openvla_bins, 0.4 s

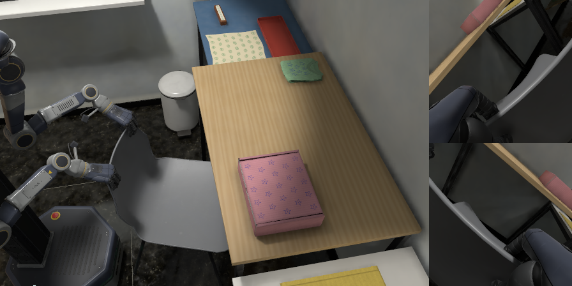R -399 151 1489, 20 58 79, 97 -23 -8, 3, tips 12 30 124, 21 48 123, 4 49 123, -12 49 120, -27 49 108. L -366 -40 1626, 22 63 74, -90 -17 41, 3, tips 16 -33 124, 21 -51 124, 6 -52 124, -13 -53 121, -27 -53 109. Base. Camera 1996, -1 -63 -78

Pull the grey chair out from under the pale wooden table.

127 126 124 127 127 131 30 125 105 135 129 139 132 127 135 130 127 133 129 128 133 128 128 127 126 127 125 130 29 127 149 134 128 115 132 129 120 131 127 121 129 127 123 129 128 128 128
